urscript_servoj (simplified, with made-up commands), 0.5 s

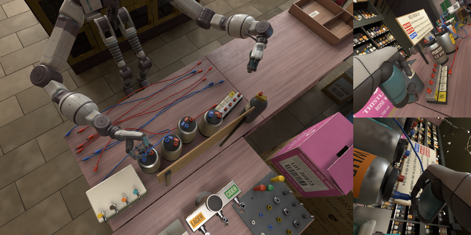R joints 84 55 -53 83 -28 5 23, 996 -388 260, 98 -18 -11, 20 95 24, 0, tips 20 47 132, 28 67 134, 9 54 87. L joints 74 38 -5 69 87 -77 -53, 887 428 195, 31 -35 -88, -57 67 -47, 10, tips 24 -36 133, 26 -80 135, 8 -54 93. Torso joints 416. Base. Camera 1223 -412 1184, -31 27 -91, 58 81 4
right: servoj([1.4586, 0.9591, -0.9266, 1.4404, -0.4895, 0.0902, 0.4061])
right: rq_move(255)
right: set_thumb([0.020, 0.047, 0.132])
right: set_index([0.028, 0.067, 0.134])
right: set_middle([0.009, 0.054, 0.087])
left: servoj([1.2873, 0.6702, -0.0810, 1.2123, 1.5130, -1.3359, -0.9320])
left: rq_move(233)
left: set_thumb([0.024, -0.036, 0.133])
left: set_index([0.026, -0.080, 0.135])
left: set_middle([0.008, -0.054, 0.093])
set_torso([0.416])
set_base([0.000, 0.000, 0.0000])

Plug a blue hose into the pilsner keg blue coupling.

right: servoj([1.4350, 1.0420, -0.9431, 1.5798, -0.4692, 0.0185, 0.4265])
right: rq_move(233)
right: set_thumb([0.024, 0.036, 0.133])
right: set_index([0.026, 0.080, 0.135])
right: set_middle([0.009, 0.054, 0.092])
left: servoj([1.2857, 0.6709, -0.0801, 1.2148, 1.5135, -1.3358, -0.9313])
left: set_thumb([0.024, -0.037, 0.133])
set_base([0.000, 0.000, 0.0003])
